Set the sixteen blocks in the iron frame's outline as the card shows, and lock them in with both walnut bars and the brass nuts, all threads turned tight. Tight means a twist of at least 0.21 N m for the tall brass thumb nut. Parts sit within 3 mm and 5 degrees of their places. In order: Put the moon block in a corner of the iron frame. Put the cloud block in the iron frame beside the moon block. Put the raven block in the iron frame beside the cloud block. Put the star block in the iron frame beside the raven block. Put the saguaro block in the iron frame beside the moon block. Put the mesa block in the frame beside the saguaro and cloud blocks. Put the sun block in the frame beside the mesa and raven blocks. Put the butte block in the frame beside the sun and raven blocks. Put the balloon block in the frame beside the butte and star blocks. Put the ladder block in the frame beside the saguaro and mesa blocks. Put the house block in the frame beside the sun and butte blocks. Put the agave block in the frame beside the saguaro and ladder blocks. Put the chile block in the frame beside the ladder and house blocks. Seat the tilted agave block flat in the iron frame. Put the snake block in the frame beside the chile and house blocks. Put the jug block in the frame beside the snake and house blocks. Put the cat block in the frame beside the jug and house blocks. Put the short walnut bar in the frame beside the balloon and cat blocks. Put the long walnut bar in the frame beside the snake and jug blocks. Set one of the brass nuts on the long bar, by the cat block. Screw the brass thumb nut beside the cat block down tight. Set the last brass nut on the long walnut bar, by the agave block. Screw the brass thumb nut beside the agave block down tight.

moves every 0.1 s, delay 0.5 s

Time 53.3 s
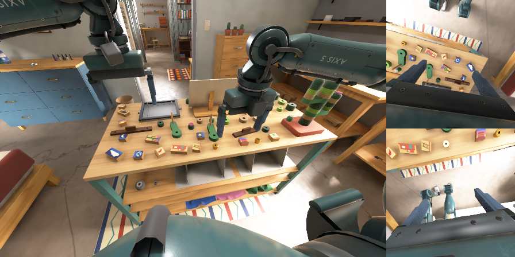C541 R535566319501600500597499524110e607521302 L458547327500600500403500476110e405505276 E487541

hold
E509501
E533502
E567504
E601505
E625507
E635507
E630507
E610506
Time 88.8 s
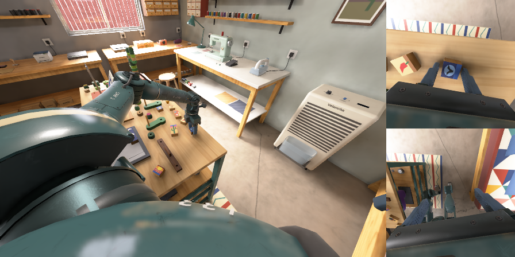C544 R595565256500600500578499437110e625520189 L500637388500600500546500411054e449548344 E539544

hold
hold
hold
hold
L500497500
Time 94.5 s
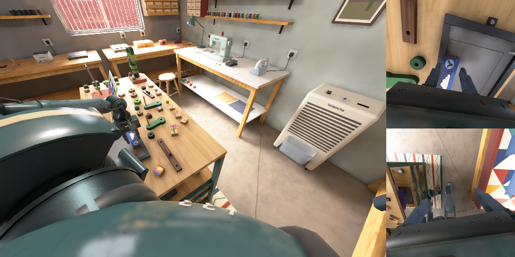C544 R595565256500600500578499437110e625520189 L423625358500600499419500441043e389543298 E539544

L459476507499470509500
L470483504500478507500
L481490503500486505500
L491496501
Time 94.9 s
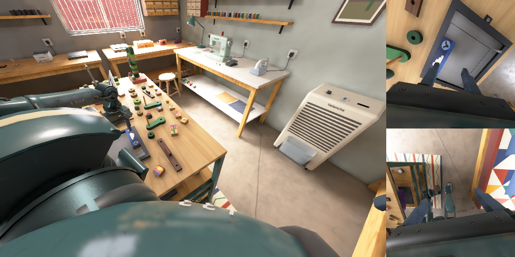C544 R595564256500600500578499437110e625520189 L411614361493600495443492418053e388543295 E539544

hold
L500500500500500500500
hold
hold
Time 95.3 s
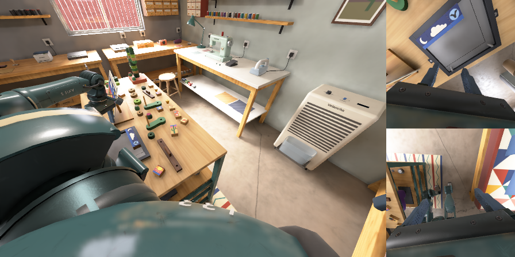C544 R595565256500600500578499437110e625520189 L396605363486598489481487403053e388542296 E539544

B497500495
B490501487
B482502477
B475502468
B469503459
B462505450
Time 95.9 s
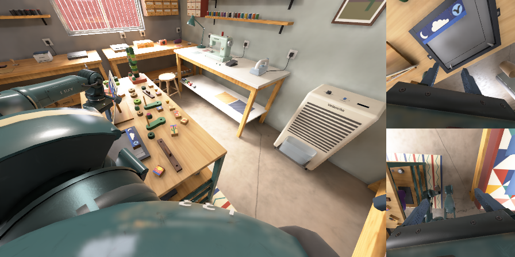C544 R595565256500600500578499437110e625520189 L394605363485598489484486402053e388542296 E539544

B456506442
B451506436
B447507431
B444508425
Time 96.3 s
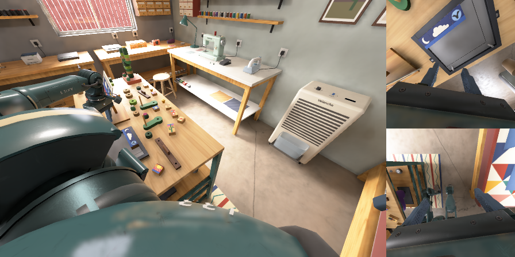C544 R595565256500600499578499437110e625520189 L394605363485598489484486402053e388542296 E539544

B441509421
B439510418
B437510418
B437510417
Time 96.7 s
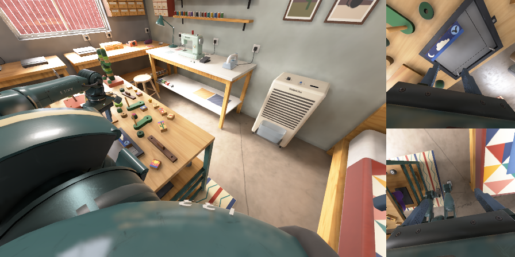C544 R595565256500600499578499437110e622520184 L394605363485598489484486402053e388542297 E539544

B438509418
B439509419
B441509422
B444508426
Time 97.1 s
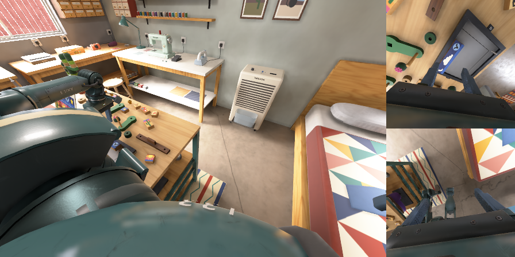C544 R595565256500600500578500437110e624520189 L394605363485598489484486402053e388542296 E539544

B449507432
B454506439
B458506445
B464505453
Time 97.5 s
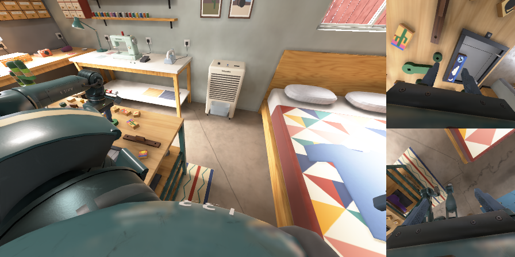C544 R595565256500600500578500437110e624520189 L394605363485598489484486402053e388542296 E539544

B470503461
B477502469
B485501479
B492501489
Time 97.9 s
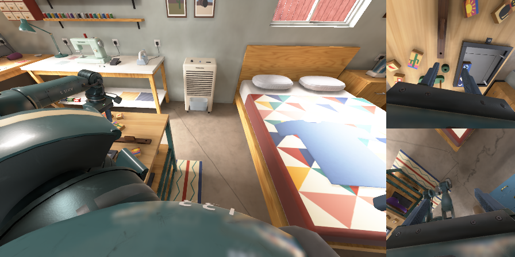C544 R595565256500600500578500437110e624520189 L394605363485598489484486402053e388542296 E539544

hold
hold
hold
hold
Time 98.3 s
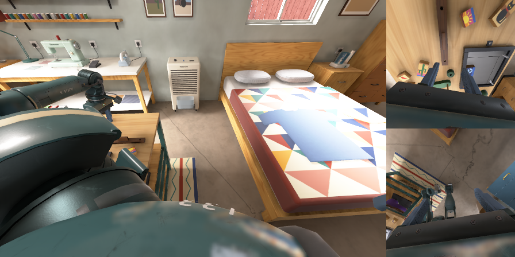C544 R595565256500600500578500437110e625520189 L395605363485598489484486402053e388542297 E539544

hold
hold
B497502498
B492504496
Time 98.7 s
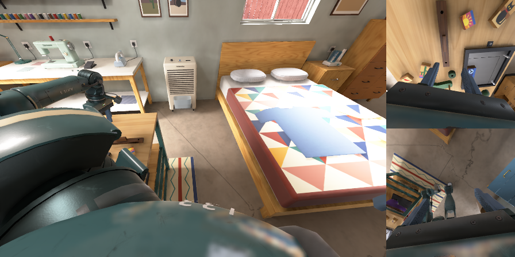C544 R595565256500600500578499437110e625520189 L394605363485598489484486402053e388542296 E539544

B485507492
B478510489
B472514486
B466517483
B461519480
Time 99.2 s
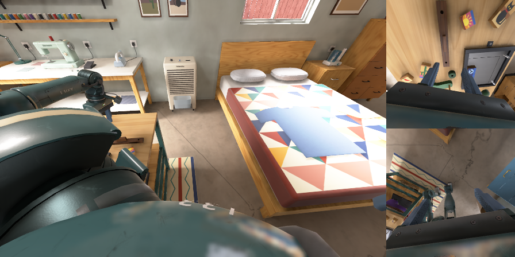C544 R595565256500600499578499437110e625520189 L394605363485598489484486402053e388542296 E539544

B456521477
B452524475
B448526473
B444528471
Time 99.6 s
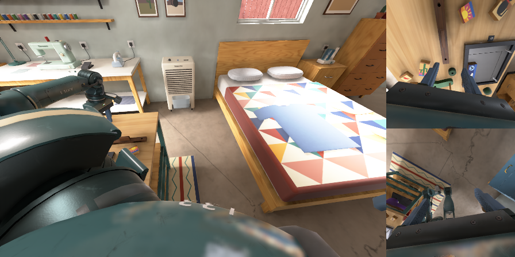C544 R595565256500600499578500437110e626520190 L394605363485598489484486402053e389542296 E539544

B441530469
B438531468
B436532467
B435533466
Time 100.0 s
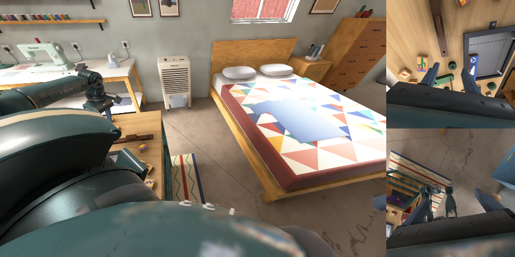C544 R595565256500600500578500437110e627520191 L394605363485598489484486402053e390542297 E539544

B434534466
B434534466
B434533466
B435533466
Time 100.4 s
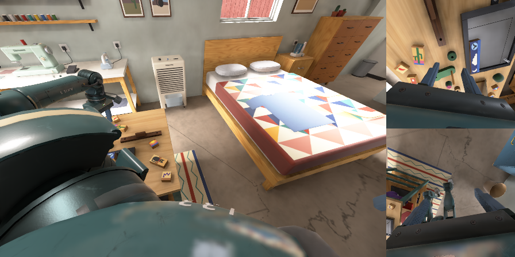C544 R595565256500600500578500437110e628520192 L394605363485598489484486402053e391542297 E539544

B437532467
B440531468
B442529470
B445527471
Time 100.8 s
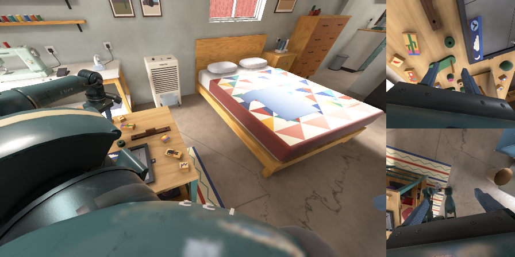C544 R595565256500600500578499437110e629520192 L394605363485598489484486402053e391542297 E539544

B449525474
B453523476
B458521478
B463518481
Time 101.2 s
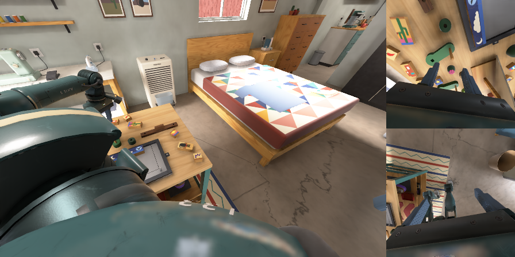C544 R595565256500600500578499437110e628520192 L394605363485598489484486402053e391542297 E539544

B469515484
B475512487
B481510490
B487506493
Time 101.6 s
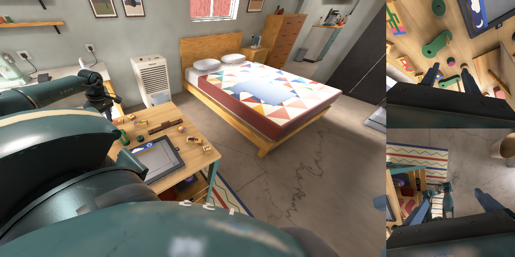C544 R595565256500600500578499437110e625520189 L395605363485598489484486402053e388542296 E539544

B494503496
hold
hold
hold
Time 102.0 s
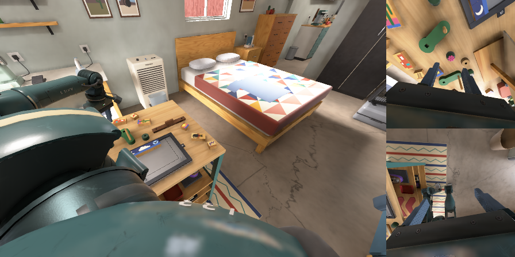C544 R595565256500600500578499437110e626520190 L395605363485598489484486402053e389542297 E539544

hold
hold
hold
L494503504500495502500
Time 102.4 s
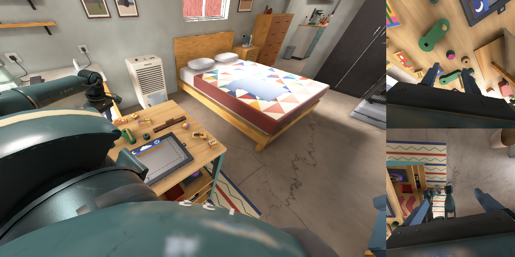C544 R595565256500600500578499437110e624520189 L394605363485598489484486402053e388542296 E539544

L486508508500488504500
L473516512501478508500
L461523515502470511500
L453529515503465513500
L451531514504464514500
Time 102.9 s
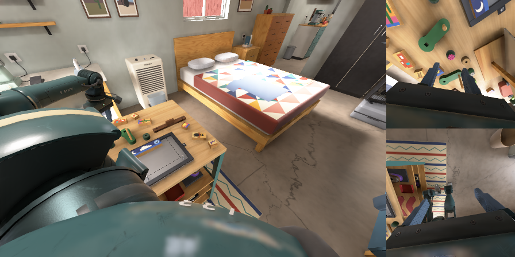C544 R595565256500600500578499437110e625520189 L394605363485598489484486402053e388542296 E539544

L460526512505471513500
L473519509504481509500
L486512505503490505500
L495507502
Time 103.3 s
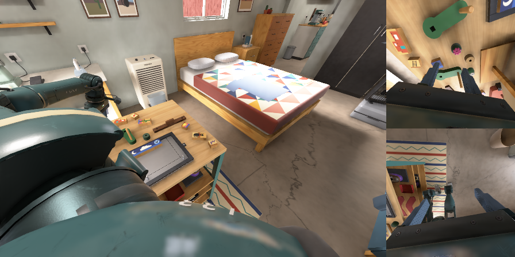C544 R595565256500600500578499437110e625520189 L384611368479596484515487402053e392541303 E539544

hold
L500501500
hold
hold
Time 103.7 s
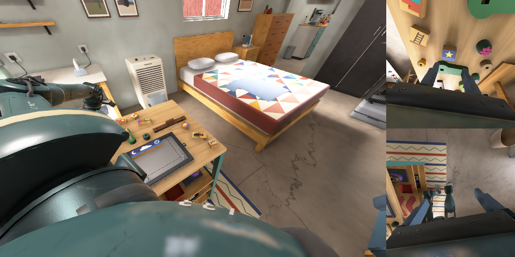C544 R595565256500600500578499437110e625520189 L368622372470593478555498416053e401541317 E539544

L499507500500499500500
L499514499
L499520499
L499522500
L500521500
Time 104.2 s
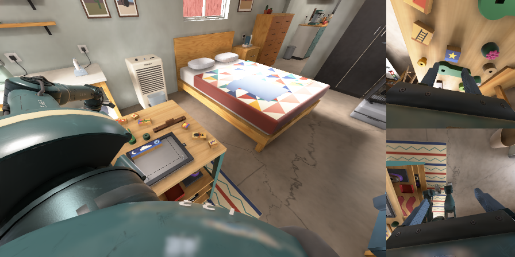C544 R595565256500600500578499437110e625520189 L366624373469593479557500418053e402542319 E539544

L501517500
L501510500
L500505500
hold
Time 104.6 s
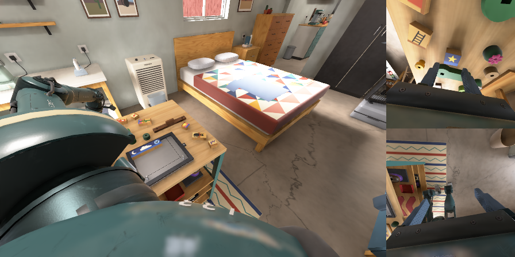C544 R595565256500600500578499437110e625520189 L366628373470593478558500419053e405543322 E539544

hold
hold
L500500500500500500476
hold
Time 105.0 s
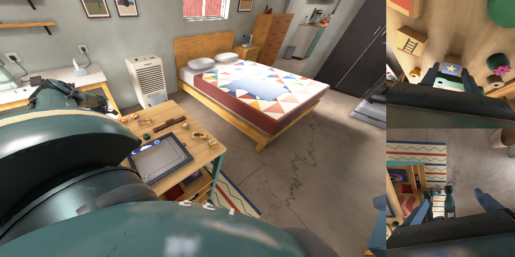C544 R595565256500600500578499437110e625520189 L366636373470593478558500419053e409546326 E539544

hold
hold
hold
hold
L500497500
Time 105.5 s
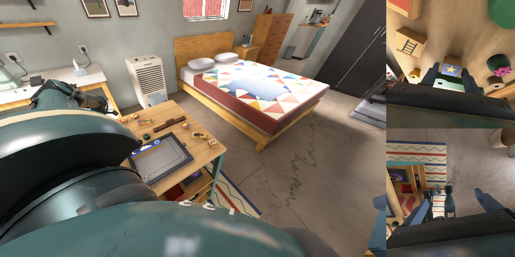C544 R595565256500600500578499437110e625520189 L366636373469593478558500418053e410547326 E539544

L500494500
L500487500
L500480500
L500474500
L501472500
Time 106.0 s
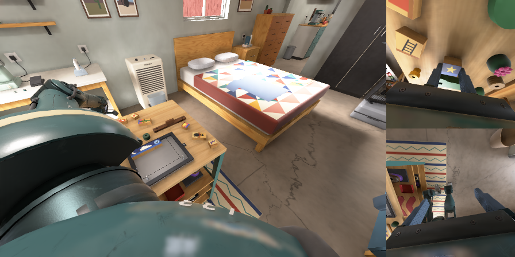C544 R595565256500600500578499437110e625520189 L366637373469593478558500418039e410547326 E539544

L507473502500497499500
L516476504501493499500
L530480508502488499500
L544482511503482498500
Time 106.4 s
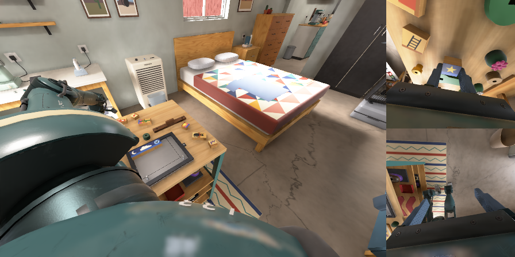C544 R595565256500600500578499437110e625520189 L366631373469593479558500418039e406544323 E539544

L555483512504478497500
L561483510504475497500
L564484508503473497500
L565484505502472497500
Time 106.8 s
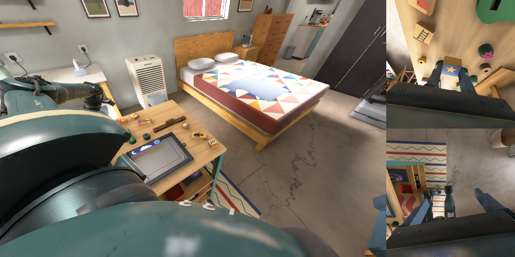C544 R595565256500600500578499437110e625520189 L368621373471593478560500420039e401541318 E539544

L566487501501472498500
L565493497500472498500
L565501494499471498500
L563509491498470498500
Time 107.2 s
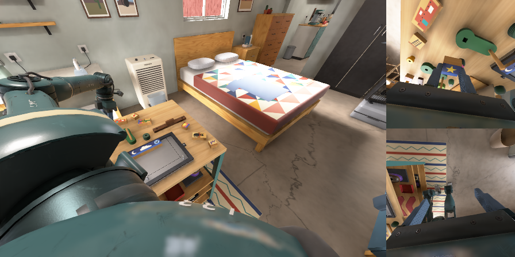C544 R595565256500600499578499437110e625520189 L391612378481595476582502444039e402540319 E539544

L563516487497469498500
L562519483496469498500
L558520481495470498500
L553520479495472498500
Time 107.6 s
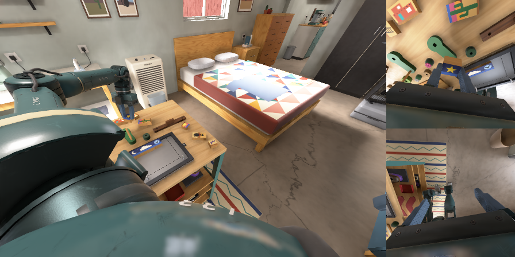C544 R595565256500600500578499437110e625520189 L419607379494596474598500481039e405540322 E539544

L542519482495477499500
L529517486496483499500
L517513492497489499500
L507508496
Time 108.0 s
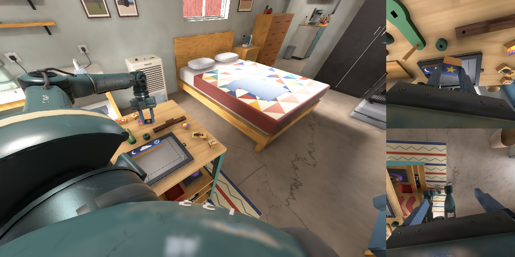C544 R595565256500600500578499437110e625520189 L445613374509595471597498524039e408540325 E539544

L501504499500499500500
hold
hold
hold
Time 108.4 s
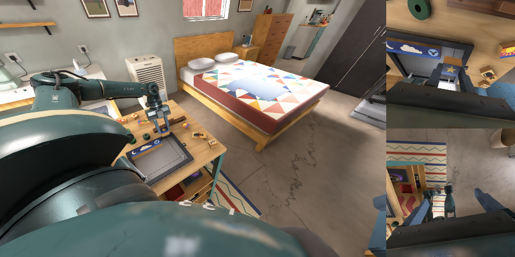C544 R595565256500600500578499437110e625520189 L464621367521593470584499555039e411542328 E539544

hold
hold
L497506500
L494512500
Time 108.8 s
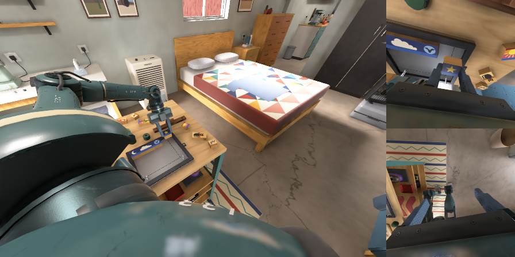C544 R595565256500600500578499437110e625520189 L466623366522593470581500559039e411542328 E539544

L494518500
L497519500e506500506
L500517500e507500505
L500511501
L499509501
L498505504
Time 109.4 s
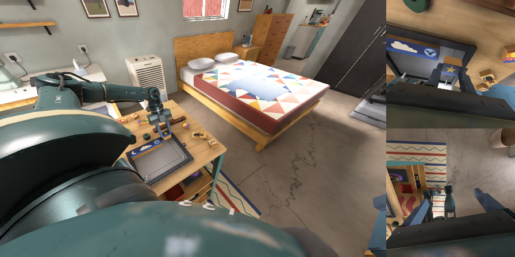C544 R595565256500600500578499437110e625520189 L464625366522593470581500559039e412543328 E539544

L498503503
hold
hold
L499501502501500500510
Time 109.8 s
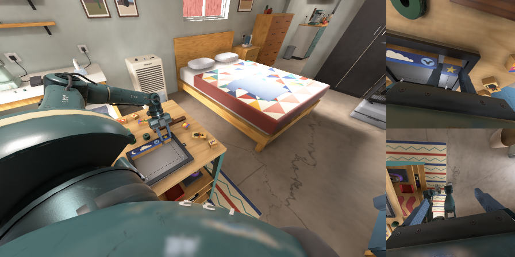C544 R595565256500600500578499437110e624520189 L464632366522593470581500558039e414543330 E539544

L500500501501500500505
L501496499500500500500
L501490499
L500484499
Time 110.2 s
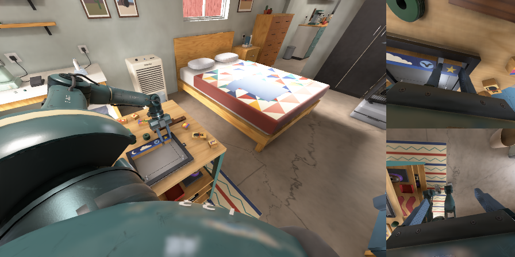C544 R595565256500600500578500437110e624520189 L463634367522592469581500558039e415544331 E539544

L499480500
L498480503500498501500
L495482508500494503510
L487487518500487507500
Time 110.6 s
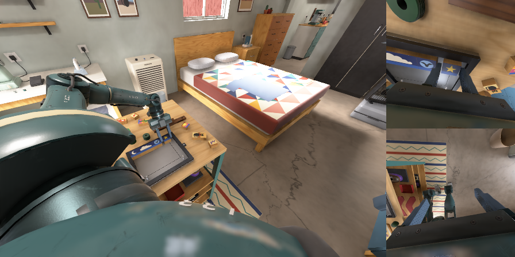C544 R595565256500600499578499437110e625520189 L464633366522593469581500558044e415544330 E539544

L477492530501478511500
L467496542503470514500
L459499549505464515500
L453501549506461515500
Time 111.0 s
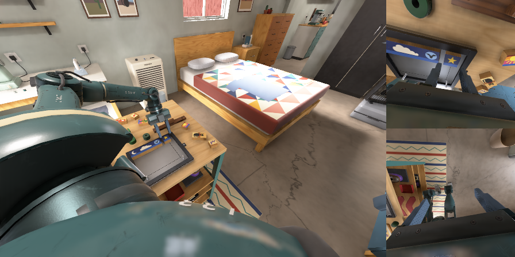C544 R595565256500600500578499437110e625520189 L463625367522593470580501560044e412542328 E539544

L449501548506460514500
L451502543507463512500
L454503537508467509500
L464505527507475506500e512504508
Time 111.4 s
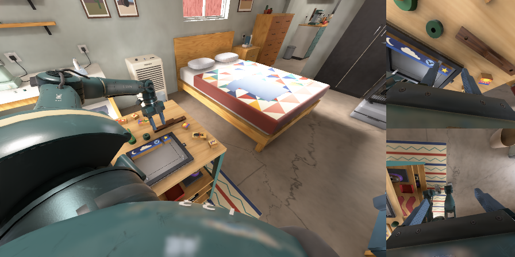C544 R595565256500600500578499437110e625520189 L452621381515597479553510584054e413542329 E539544

L476507518505483504500e512503507
L488506510503492503500
L495505503501497501500
hold
